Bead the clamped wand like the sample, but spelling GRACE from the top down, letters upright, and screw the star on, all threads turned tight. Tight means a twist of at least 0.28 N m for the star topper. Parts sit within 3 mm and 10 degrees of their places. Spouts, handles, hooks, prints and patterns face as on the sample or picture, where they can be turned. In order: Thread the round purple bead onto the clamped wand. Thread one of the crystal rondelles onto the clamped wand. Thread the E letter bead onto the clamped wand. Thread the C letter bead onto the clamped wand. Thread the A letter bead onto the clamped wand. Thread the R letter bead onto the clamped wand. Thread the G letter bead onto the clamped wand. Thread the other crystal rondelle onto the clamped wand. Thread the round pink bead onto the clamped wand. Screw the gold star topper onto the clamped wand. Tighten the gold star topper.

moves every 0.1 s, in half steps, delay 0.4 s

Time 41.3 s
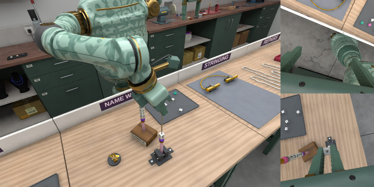C536 R516579337536591522550501414015e438526366 L574542493500600500423500436110e556476562

R498552501
R500560500
R500562500
R498554501
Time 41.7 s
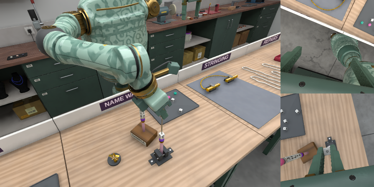C536 R516584337536591522550501414015e438529366 L574542493500600500423500436110e556476562

R498540501
R500524500500500500500
R498514501
R500506500
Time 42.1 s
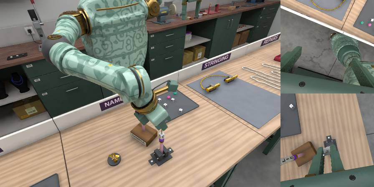C536 R516598337536591522550501414015e439536367 L574542493500600500423500436110e556476562

R500502500500500500514
hold
hold
hold
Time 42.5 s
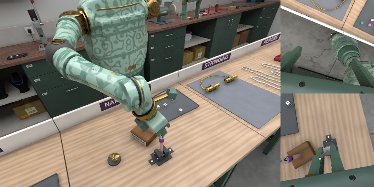C536 R516602337536591522550501414015e439538367 L574542493500600500423500436110e556476562

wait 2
R501490502
R501476502
R498456501
R503440503
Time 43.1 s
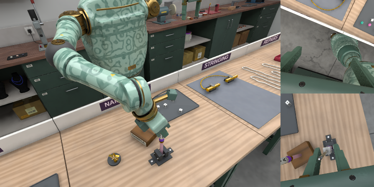C536 R516602337535591522550501414029e440538367 L574542493500600500423500436110e556476562

R525444516
R551458534
R567482554500502500500
R568504569
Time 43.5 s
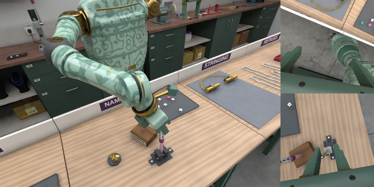C536 R516595337536591522550501414029e439534367 L574542493500600500423500436110e556476562

R558514581500502500500
R544518590500504500500
R527520597500506500500
R513524600
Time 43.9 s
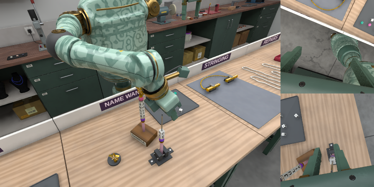C536 R527588346536591521550501413029e446532368 L574542493500600500423500436110e556476562

R501528600501506497500e488506496
R493534596501508497500e486508497
R484542591500508500500e487522499
R478552585501510502500e489528500
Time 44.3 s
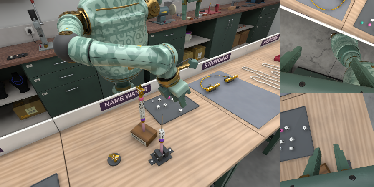C536 R536592366536591520547501412029e446534369 L574542493500600500423500436110e556476562

R470560575502512499500
R465568566502512499500
R459574556500512500500
R457576550500512500500
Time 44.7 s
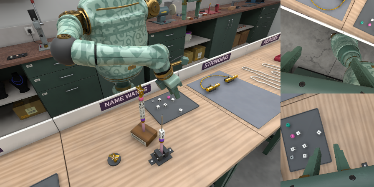C536 R533603389538591517541500409029e444538368 L574542493500600500423500436110e556476562

R461566540502512499500
R467554531500510500500
R478538521500506500500
R488522513
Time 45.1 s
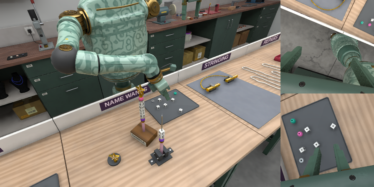C536 R526616401539591514533500406029e440547369 L574542493500600500423500436110e556476562

R494510507
hold
hold
hold
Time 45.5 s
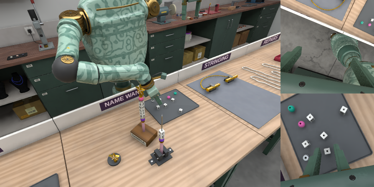C536 R520627407540591512527501404029e437553370 L574542493500600500423500436110e556476562

R500508500
R498520501501500502500
R498530501
R499532498
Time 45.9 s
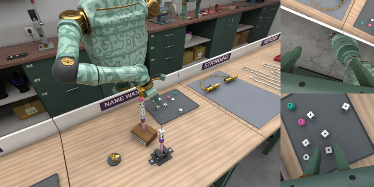C536 R519628408540591512528501404029e437554370 L574542493500600500423500436110e556476562

R500524500
R498514501
R498506501
hold
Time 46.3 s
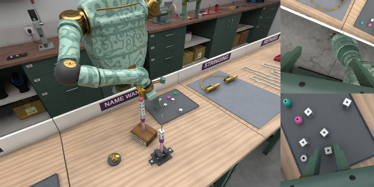C536 R519634408539591513527502404029e438557371 L574542493500600500423500436110e556476562

R500500500
R500500500500500500484
hold
hold
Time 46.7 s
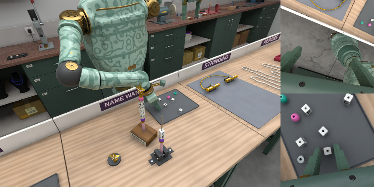C536 R519636408539591513528501404029e438558372 L574542493500600500423500436110e556476562

R500498500500500500496
hold
hold
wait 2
R500490500497500499500
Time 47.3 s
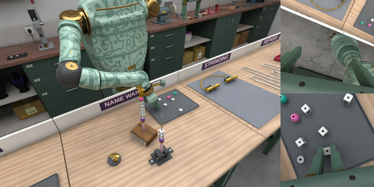C536 R519636408539591513528502404015e438558372 L574542493500600500423500436110e556476562

R500478500
R499458498
R504442492
R512428474501498502500e503446484
R522422456501494502500
R529420445500492500500
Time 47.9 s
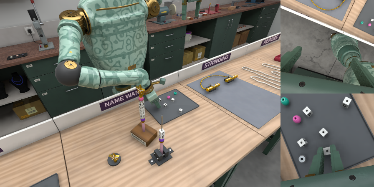C536 R519631407540591512527500404015e437556371 L574542493500600500423500436110e556476562

R531422440500492500500
R530424438500492500500
R528424438500492500500
R528424436500492500500
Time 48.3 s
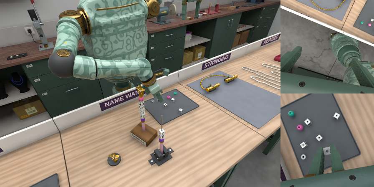C536 R524614399539591513531501405015e438544368 L574542493500600500423500436110e556476562

R525426435500492500500
R517428430500492500500
R505434426500494500500
R489442419499494498500
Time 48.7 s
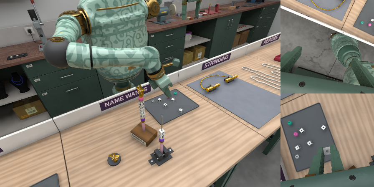C536 R530598385538591516537501407015e440534367 L574542493500600500423500436110e556476562

R475450415499492498500
R463460416498492501500
R454466417498494501500
R448478417500494500500
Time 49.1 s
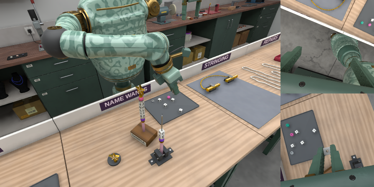C536 R532583368538591518542501409015e440527367 L574542493500600500423500436110e556476562

R445486420500494500500
R449496431498494501500
R460502442498496501500
R473504461
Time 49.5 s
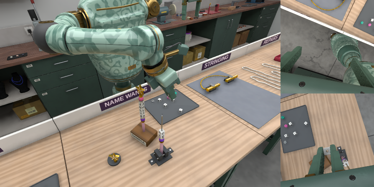C536 R522576349537591520546501411015e436524366 L574542493500600500423500436110e556476562

R484504478501498502500
hold
hold
R500500500
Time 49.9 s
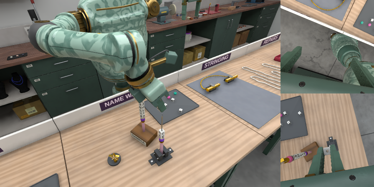C536 R513576337536591521549501413015e435524366 L574542493500600500423500436110e556476562

hold
hold
R506502504
R514504508499500498500
R516508509
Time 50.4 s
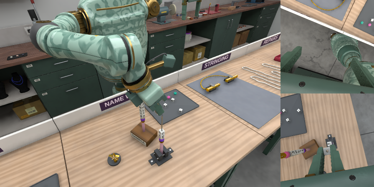C536 R512576335535591522550501413015e435524366 L574542493500600500423500436110e556476562

R513510506
R508512504
R503514501
R498520501
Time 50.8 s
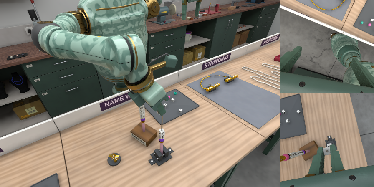C536 R515578337536591522550501413015e437525366 L574542493500600500423500436110e556476562

R498530501
R500548500
R500560500
R500558500
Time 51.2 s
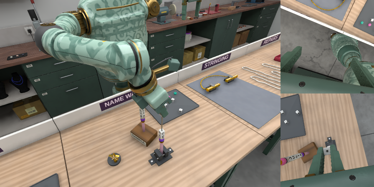C536 R516581337536591521550501413015e437527366 L574542493500600500423500436110e556476562

R500546500
R498530501
R498516501
R498508501
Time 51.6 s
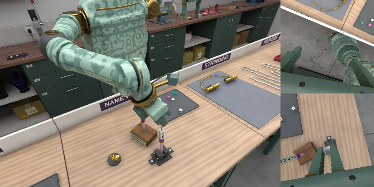C536 R516593337536591522550501413015e438533367 L574542493500600500423500436110e556476562

R500502500500500500514
hold
hold
hold
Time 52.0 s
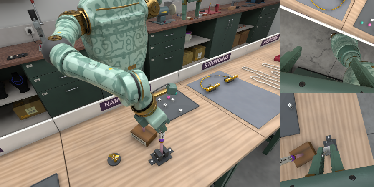C536 R515598337536591521550501413015e438536367 L574542493500600500423500436110e556476562

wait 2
R501490502
R505480502
R519474512
R539474526
R559478544500498500500
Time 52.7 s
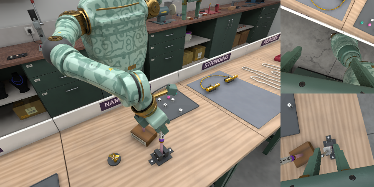C536 R516597337536591521550501413029e438535367 L574542493500600500423500436110e556476562

R567486561500498500493
R564496575500498500500
R555502584500496500500
R540512590500494500500
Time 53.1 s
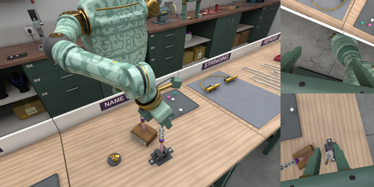C536 R522592341536591521550501413029e443533368 L574542493500600500423500436110e556476562

R528518594500494500500
R520524595500494500500
R514528597502492499500
R512532596502492499500
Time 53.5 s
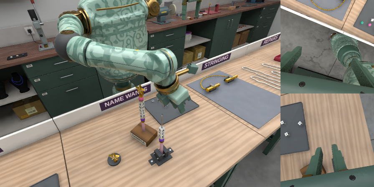C536 R535592358535591522552501415022e449533370 L574542493500600500423500436110e556476562

R510538592500492500500
R507542589500490500500
R507548587500490500500
R505556583500490500500e524526514
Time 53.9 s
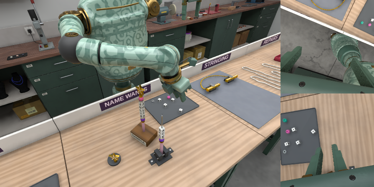C536 R539598379534591524557501418022e451536370 L574542493500600500423500436110e556476562

R502560580502488499500e525530516
R500562577502488499500
R499564573500488500500
R498558563500488500500
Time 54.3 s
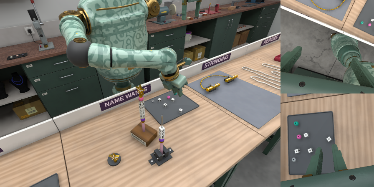C536 R541610401532591527563501422022e456542373 L574542493500600500423500436110e556476562

R499546549499490498500
R497530533
R499518520500498500500
R500508511
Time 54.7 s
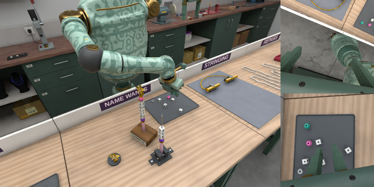C536 R541622415529591530569501428022e462550378 L574542493500600500423500436110e556476562

hold
hold
hold
R499508498
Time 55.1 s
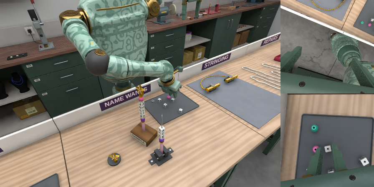C536 R541628422528591531572501431022e463553380 L574542493500600500423500436110e556476562

R499518498
R500528500
R500532500
R498524501
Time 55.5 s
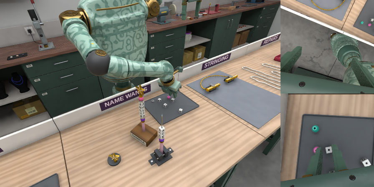C536 R541630422528591531572501431022e463553380 L574542493500600500423500436110e556476562

R498512501
R500506500
hold
hold
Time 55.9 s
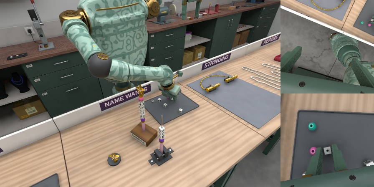C536 R541635422528591531572501431022e464557382 L574542493500600500423500436110e556476562

R500498500500500500491
hold
hold
R500500500500500500496
hold
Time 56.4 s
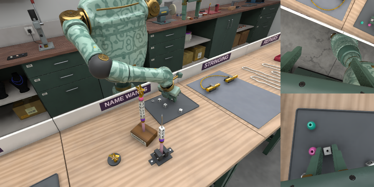C536 R541636422528591531572501431022e464558382 L574542493500600500423500436110e556476562

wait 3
R498490501
R498478501
R499458496
R498442490
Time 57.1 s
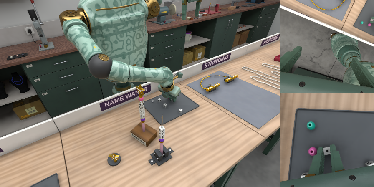C536 R541636421528591531572501431015e464558382 L574542493500600500423500436110e556476562

R497434469500502500500
R495430446500504500500
R492430431502506499500
R491434424503506501500
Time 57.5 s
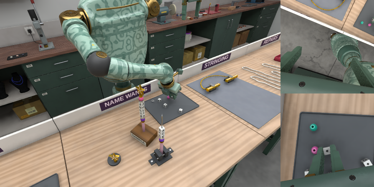C536 R541628420529591531572501430015e463552380 L574542493500600500423500436110e556476562

R493434424500506500500
R493434424498506501500
R491436424500506500500
R491436424500506500500
